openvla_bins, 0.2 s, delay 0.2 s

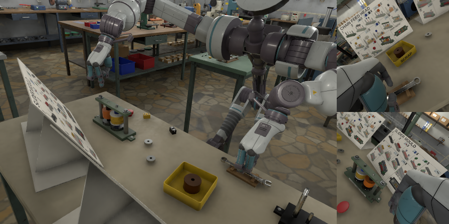R -294 -127 996, -7 88 47, -45 40 -80, 0, tips 30 54 100, 26 59 154, 8 55 93. L 247 176 723, -4 87 49, 67 -34 66, 9, tips 24 -37 133, 26 -80 136, 8 -54 93. Base. Camera 514, 7 -88 -47

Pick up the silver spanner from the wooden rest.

128 128 128 128 128 128 0 128 128 128 128 128 128 128 128 128 128 135 131 128 128 128 20 128 128 128 128 128 128 128 128 128 128 128 128
